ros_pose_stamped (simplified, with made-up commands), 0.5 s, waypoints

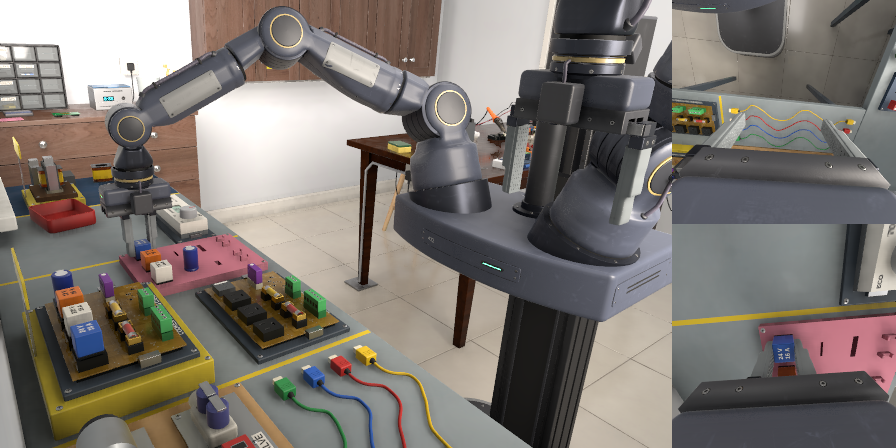R 614 -384 35, 0 0 -100, -100 2 0, 27. L 361 255 265, 0 0 -100, 0 100 0, 110. Base. Camera 855 522 414, -57 -75 -35, -80 60 3
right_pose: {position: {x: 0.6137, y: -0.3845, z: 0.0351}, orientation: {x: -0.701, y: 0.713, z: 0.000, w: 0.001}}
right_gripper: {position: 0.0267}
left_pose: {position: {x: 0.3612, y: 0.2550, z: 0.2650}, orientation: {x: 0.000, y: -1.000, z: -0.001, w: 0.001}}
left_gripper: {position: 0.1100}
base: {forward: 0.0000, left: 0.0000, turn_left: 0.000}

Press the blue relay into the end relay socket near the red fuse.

right_pose: {position: {x: 0.6092, y: -0.3637, z: 0.0797}, orientation: {x: -0.701, y: 0.713, z: 0.000, w: 0.001}}
right_gripper: {position: 0.0003}
left_pose: {position: {x: 0.3613, y: 0.2550, z: 0.2650}, orientation: {x: 0.000, y: -1.000, z: 0.000, w: 0.001}}
base: {forward: 0.0001, left: 0.0000, turn_left: 0.000}
